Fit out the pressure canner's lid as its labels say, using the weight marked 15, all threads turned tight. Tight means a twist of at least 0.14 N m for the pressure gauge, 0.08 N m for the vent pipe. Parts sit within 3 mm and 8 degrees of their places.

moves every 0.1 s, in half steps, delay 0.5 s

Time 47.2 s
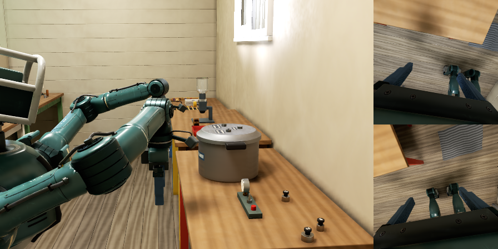C512 R481603484500600499503499400110e462560412 L476601587500600500502500400110e405568604

hold
R500494500 L500494500
R500482500e500482500 L500482500e500482500
R500466500e500464500 L500466500e500464500
R500454500e500454500 L500454500e500454500
R500446500e498452502 L500446500e502452498
R500450500e498456502 L500450500e502456498
R498462500e500462500 L500460500e500462500
R500464500e500462500 L500464500e500462500
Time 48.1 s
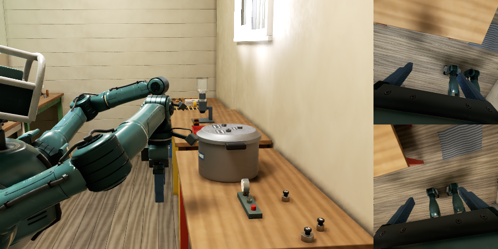C512 R481600484500600499503499400110e462559412 L476598587500600500502500400110e405566603

R500464500e500462500 L500464500e500462500
R500472500e502466500 L500472500e498468502
Re503480497 Le498482502
hold
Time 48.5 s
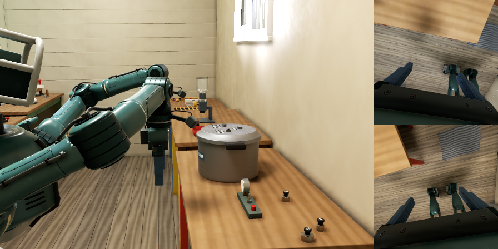C512 R481591483500600499503499400110e462549412 L476588587500600500502500400110e406556603

hold
hold
hold
R500498500
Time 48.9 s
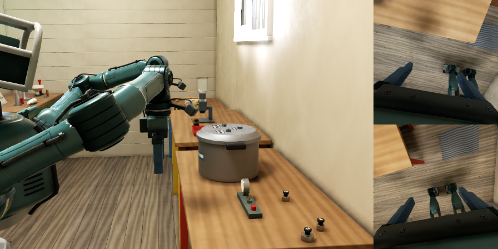C512 R481583484500600499503499400110e462541412 L476581587500600500502500400110e405548603

B501501500
B501503501
B502505502
B503507503
B505510504
B506512504
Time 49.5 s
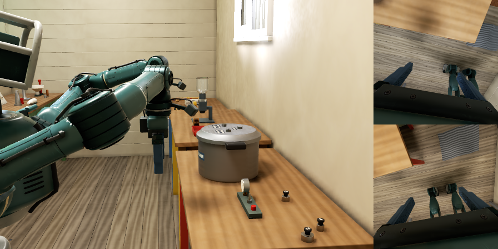C512 R481583484500600499503499400110e462540412 L476581587500600500502500400110e405548604

B507513505
B507515506
B508517507
B509519507
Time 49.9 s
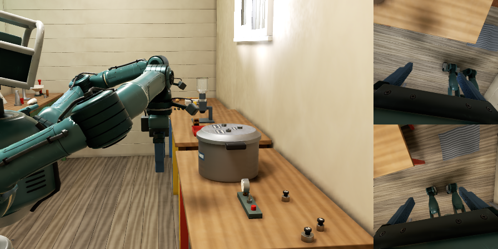C512 R482583486500600499504499400110e463540414 L476581589500600500502500400110e405548606

B510521508
B510522509
B511524509
B512526510
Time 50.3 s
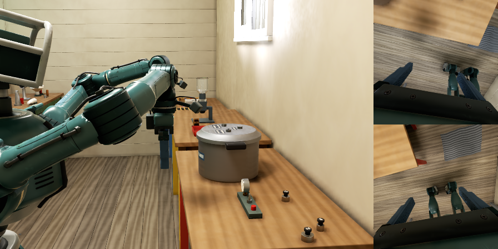C512 R484583492500600499505499400110e467540421 L477581595500600500504500400110e406548612

B513528510
B514529511
B515530512
B515532512
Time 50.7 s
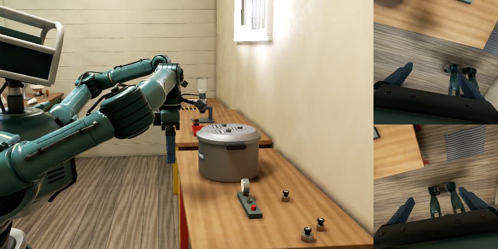C512 R488583505500600499508499400110e472540433 L478581607500600500506500400110e407548621

B515533513
B516534513
B516535514
B517537514
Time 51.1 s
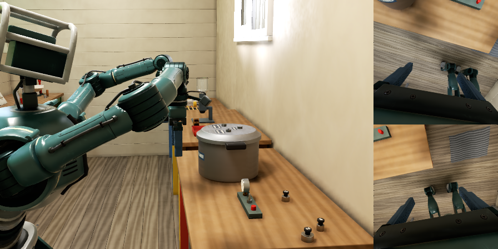C512 R492583520500600499511499401110e478540447 L479581623500600500509500400110e407548634

B517538514
B518538514
B518539515
B519539515
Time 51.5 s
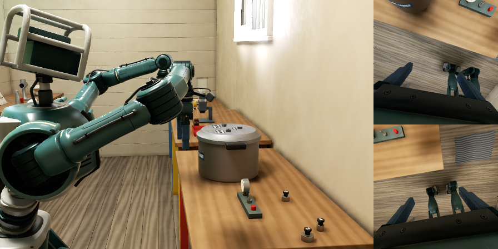C512 R496583539500600499515499401110e485540466 L479581641500600500513500401110e407548650

B519540515
B519540516
B519541516
B519542516
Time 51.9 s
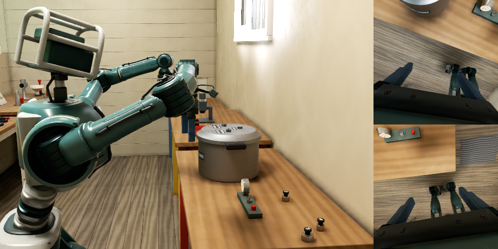C512 R500583560500600499519499402110e492540487 L479581661500600500517500402110e407548667

B519542516
B519541516
B519541516
B519541515
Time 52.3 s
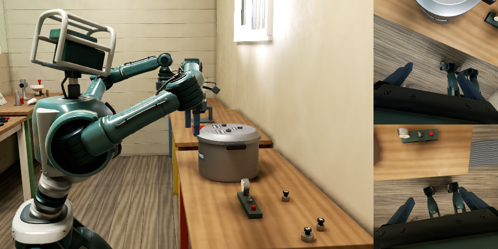C512 R504583580500600499523499403110e499540509 L478581680500600500521500402110e405548686

B519541515
B519540515
B519540516
B518539515
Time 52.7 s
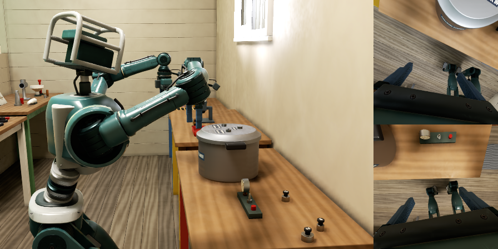C512 R506583605500600499528499404110e505540534 L476581703500600500526500403110e403548705

B518539515
B517538515
B517537514
B517536513
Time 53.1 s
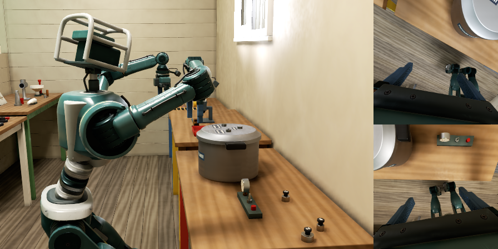C512 R507583631500600499533499405110e510540557 L472581728500600500531500405110e399548724

B517535513
B516534513
B515532513
B514531512
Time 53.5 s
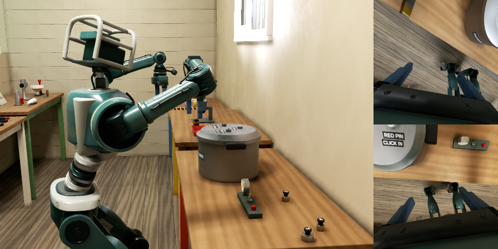C512 R507583654500600499537499407110e513540580 L468581749500600500535500406110e395548742

B514530511
B513528511
B513526511
B512525510
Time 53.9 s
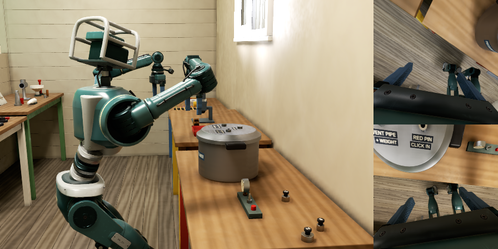C512 R507583675500600499541499409110e515540601 L463581768500600500539500408110e391548758

B511524509
B510522508
B509520507
B509518507
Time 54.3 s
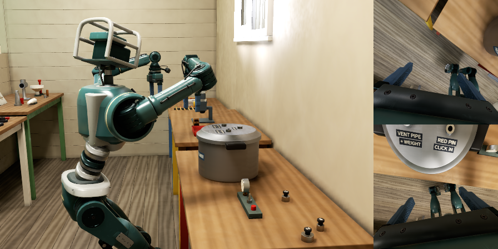C512 R505583692500600499544499410110e516540619 L458581784500600500542500409110e387548771

B508516506
B507514506
B505512505
B505510504
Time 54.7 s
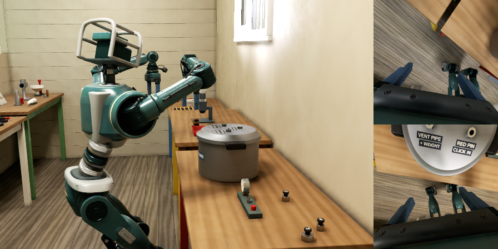C512 R503583706500600499546499411110e517540633 L454581797500600500545500411110e383548782

B504508503
B503506502
B502504501
hold
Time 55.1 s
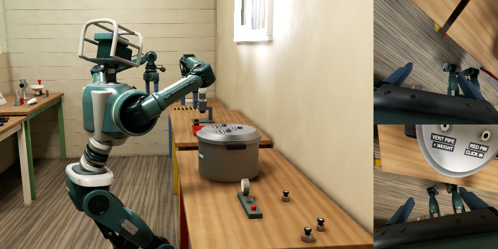C512 R502583716500600499548499412110e517540643 L451581806500600500547500411110e380548789

hold
hold
hold
hold
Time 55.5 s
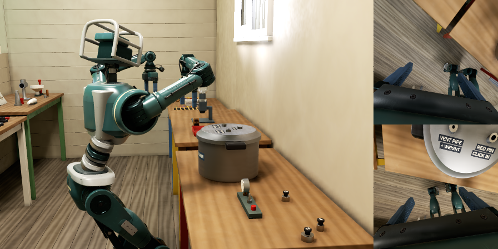C512 R502583721500600499549499413110e517540648 L450581810500600500547500412110e379548793

R509504484
R518510463500502500460
R529518440500504500460
R538522424500504500460
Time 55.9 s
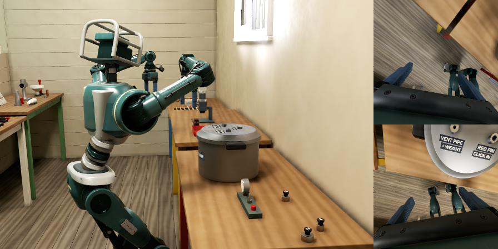C512 R502583721500600500549499413110e517540649 L450581810500600500547500412110e379548793

R543524412500506500460
R546524405500508500460e521520403
R546526403498510500460e514520398
R546526405498510500466e506522402
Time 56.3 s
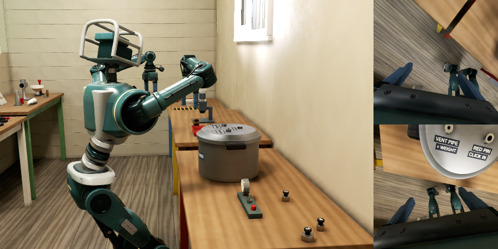C512 R504585716501600500548500412104e519541645 L450581810500600500547500412110e379548793

R548526405498508500500e500528402
R548526405500508500500e494532401
R546526405500510500500e486532405
R546526405498510500500e481532408
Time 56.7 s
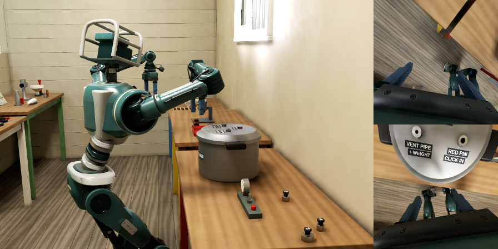C512 R513590697501600500543500410068e524545626 L450581810500600500547500412110e379548793

R546528405498510500500e474530414
R548528405498510500500
R548528405500508500500
R546532405500508500500
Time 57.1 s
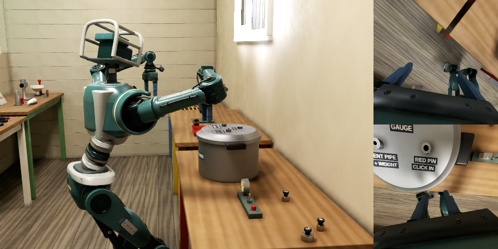C512 R522595679500600500538500408038e524551604 L450581810500600500547500412110e379548793

R546534405500510498500
R546536407498510498500
R545538408498510500500
R545542410500510500500
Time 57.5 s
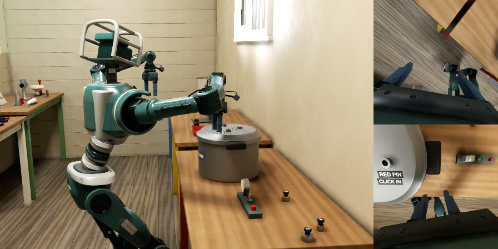C512 R533601656500600500530500405038e519558585 L450581810500600500547500412110e379548793

R543548412500510498500
R542552414500508498500
R538560417498508500500
R536568424498510500500
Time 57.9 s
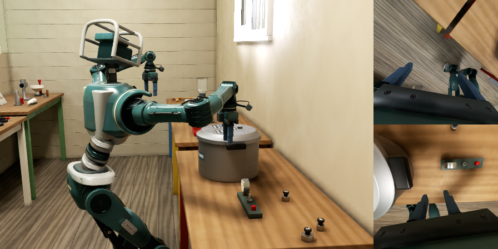C512 R543609635500600500524500403038e510566571 L450581810500600500547500412110e379548793

R532578435500510498500
R527584447500508498500
R518580463500506500500
R512568479500506500500
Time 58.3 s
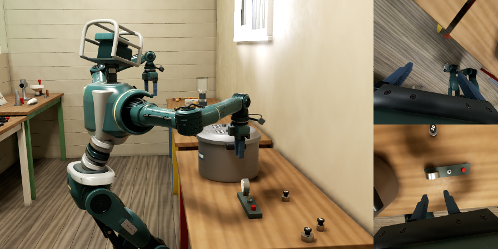C512 R552620616500600500517500401038e502571562 L450581810500600500547500412110e379548793

R506550490
R501534496500502498500
R500516498
R500504500
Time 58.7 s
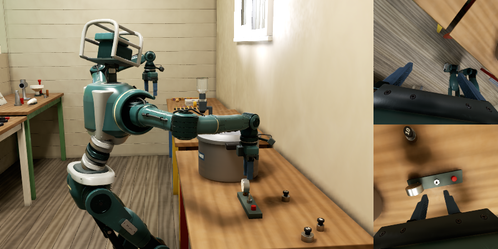C512 R559637603500600500511500401038e498574559 L450581810500600500547500412110e379548793

hold
hold
hold
hold
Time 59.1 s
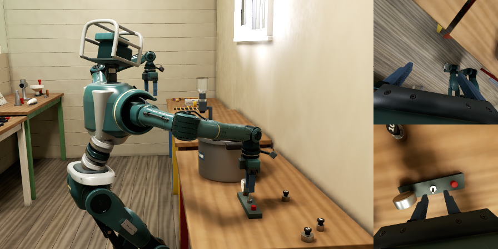C512 R560647601500600500508500400038e499575560 L450581810500600500547500412110e379548793

hold
R500504508
R501510514
R503524512
R501536504e512500508
R500544500e510500508
R500544500500498500500e512500508
R500536500
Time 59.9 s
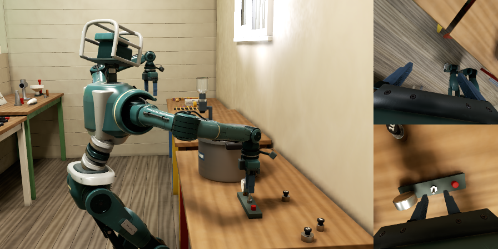C512 R560647602500600500508500400038e499575560 L450581810500600500547500412110e379548793

R500522500
R500512498
R500504500
hold
